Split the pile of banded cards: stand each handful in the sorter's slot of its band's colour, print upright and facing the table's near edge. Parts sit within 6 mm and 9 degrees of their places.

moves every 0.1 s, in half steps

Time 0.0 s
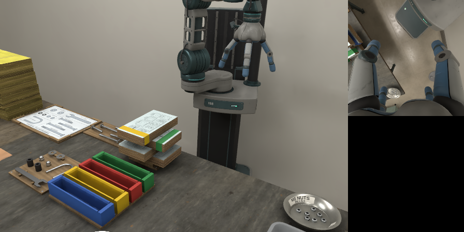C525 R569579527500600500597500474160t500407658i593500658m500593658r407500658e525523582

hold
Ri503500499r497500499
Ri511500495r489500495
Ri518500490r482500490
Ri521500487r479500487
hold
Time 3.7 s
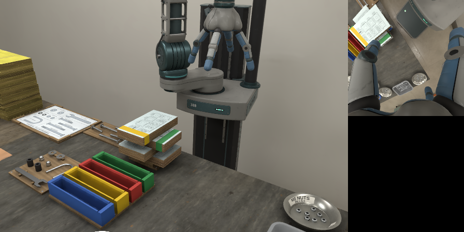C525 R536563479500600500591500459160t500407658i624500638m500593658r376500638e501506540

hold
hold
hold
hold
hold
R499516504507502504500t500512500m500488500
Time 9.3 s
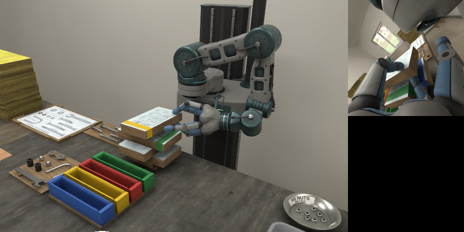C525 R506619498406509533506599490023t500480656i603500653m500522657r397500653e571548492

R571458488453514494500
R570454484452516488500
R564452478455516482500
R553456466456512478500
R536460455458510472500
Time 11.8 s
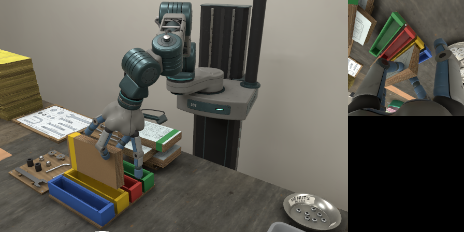C525 R459612427466593513444491418023t500480656i598500656m500522657r403500656e502532480

hold
hold
hold
R500500500
R498506499503500503500
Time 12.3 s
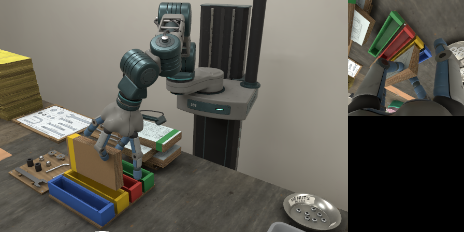C525 R459613427466593512444490418023t500480656i598500656m500522657r403500656e502532481

R497516497503500505500
R498524496505500507500t500520489i499500500m500465477
R498526499
R500524497
R498522499501500498500
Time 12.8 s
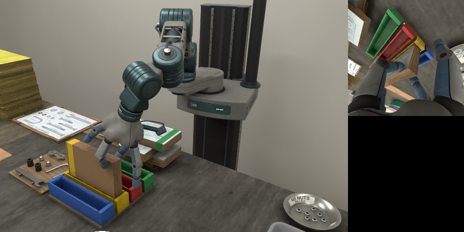C525 R458619426463592515444491417023t500480656i597500656m500522657r403500656e503536477

R498524499
R498532499503500500500
R498536499504498498500
R500534497
R497528497501500498500
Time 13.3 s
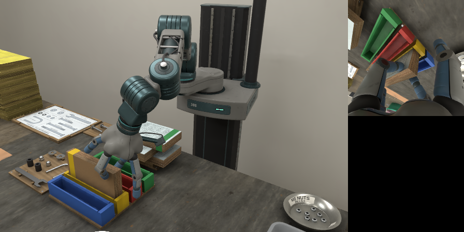C525 R458627426465592517445494417023t500480656i597500656m500522657r403500656e501540474

R498520499
R500512500
hold
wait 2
R500500500t500515493m500472484
R500498500t500505498m500490496
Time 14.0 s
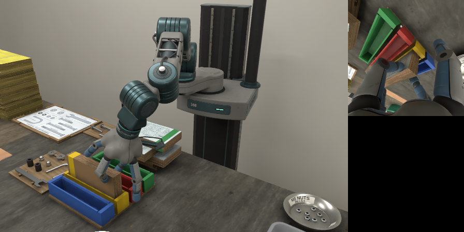C525 R458629426465592517444494417023t500480656i597500656m500522657r403500656e501542474

R498494499t500499500m500501500
R498492499t500497500m500503500
Rt500496500m500505500
Re505492494
R500498500i502500499m500501500r498500499
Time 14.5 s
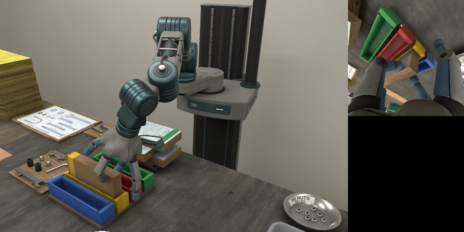C525 R457628426465592517444494417033t500475657i597500656m500527657r403500656e501541473

R502482501t500496500i513500493m500502500r487500493e508482497
R499460504500502497500i518500490m500502500r485500492e509474502
R493450526504512490500t500496501r485500491
R484454558507524480500i514500490r486500490
R476468583511534472500i511500491m500501500r487500490
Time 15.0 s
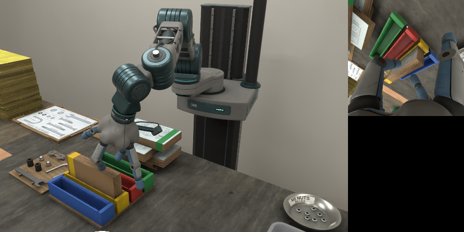C525 R457619431473594522438500422039t500471657i615500646m500529658r386500647e500535476

R476482598515540468500r490500492
R479496604517544468500i505500495
R481506608521546470500
R477512609522544471500r499500499
R472514608521544473500i501500499e427506542
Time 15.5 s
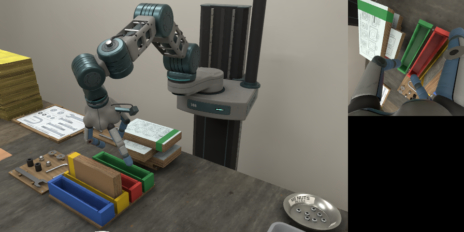C525 R452618459511592539417530453040t500470658i623500638m500530658r376500639e484534484

R472512597515540479500e434496546
R476508583510534485500i500500501
R485504566505530488500
R492504559502526489500i501500500
R494504559498526490500
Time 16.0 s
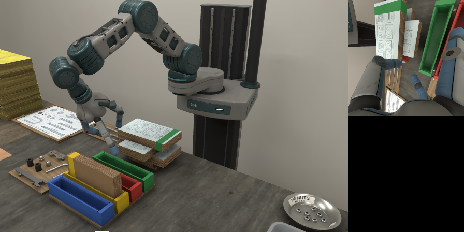C525 R447620479536585539412545482040t500470658i624500638m500530658r376500638e473531494

R498504557497526492500
R505504555495526493500
R508506558494528492500
R514506560489532491500
R517506563487536491500
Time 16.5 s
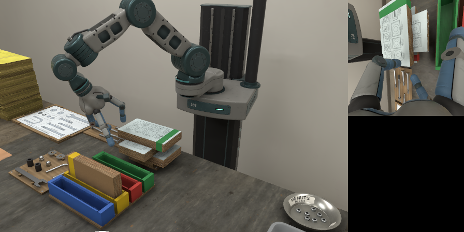C525 R449622494550583523414551502040t500470658i624500638m500530658r376500638e472529505

R519506567485542490500
R521508568482548487500
R520508565481550486500
R520506560478550486500
R521504552478552486500
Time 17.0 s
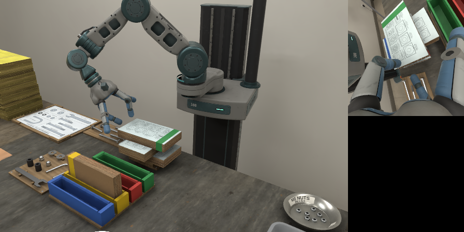C525 R456623509561578486426562526040t500470658i624500638m500530658r376500638e468527527

R520504547476552485500
R523506541476550482500
R525508538476548482500
R528510535475548483500
R530512529475550486500
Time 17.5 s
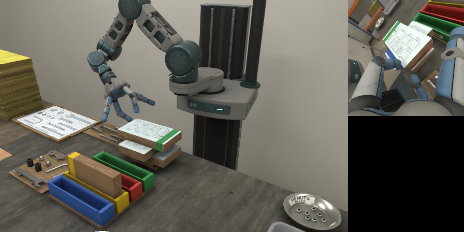C525 R462625519555562443452579539040t500470658i624500638m500530658r376500638e465529552

R533514523475550486500
R535514517476548485500
R538512511476548485500
R539510504478548486500
R537510497478548486500
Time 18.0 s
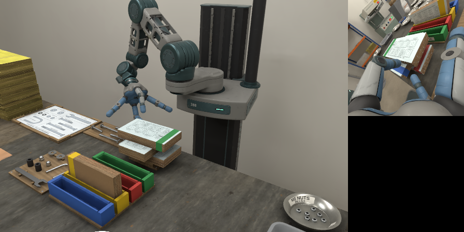C525 R471627521527539412481592535040t500470658i624500638m500530658r376500638e471536577

R533508492479546485500
R526506491484538488500e562532554
R519502490489528491500
R511502494494516495500
R503500497
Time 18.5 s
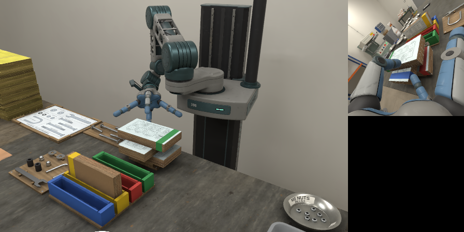C525 R476628519501525403499597525040t500470658i624500638m500530658r376500638e485544590

hold
hold
hold
R494510489500500497500
R486520477
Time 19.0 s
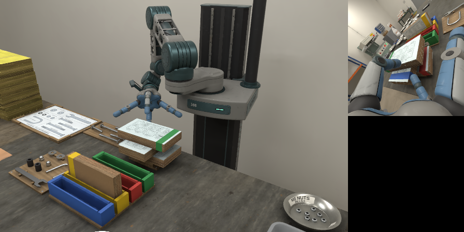C525 R476629518501525403500597525040t500470658i624500638m500530658r376500638e484545590

R481518470
R481510470
R482502472
R484500476497500500500t500506500m500495500
R491500489489500501500
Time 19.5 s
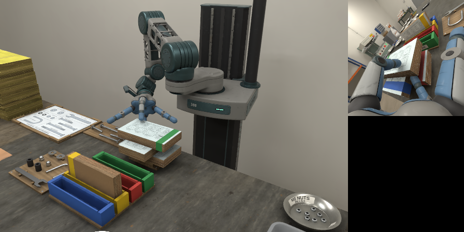C525 R471631511502524403500597524039t500471658i624500638m500529658r376500638e477550588

R496498502479500503500t500506500m500495500
R499498507475500505500t500506500m500495500
R500498506478500504500t500506500m500498500
R503498503486500504500t500506500m500500499
R502498501t500505497i499500501m500491496
